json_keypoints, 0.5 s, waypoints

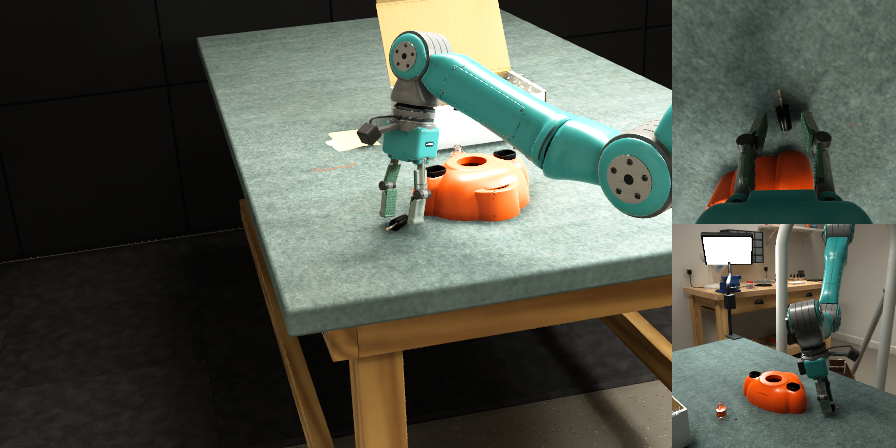R 970 -112 25, 4 26 -97, 98 -19 -1, 44. Camera 262 1054 584, 54 -75 -39, -83 -55 -7
{"arm": {"points": [964.8, -143.0, 140.4, 938.8, -106.2, 24.7, 1001.4, -118.2, 24.4]}}

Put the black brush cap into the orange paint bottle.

{"arm": {"points": [964.1, -142.5, 136.2, 958.0, -109.5, 20.3, 981.2, -114.0, 20.3]}}
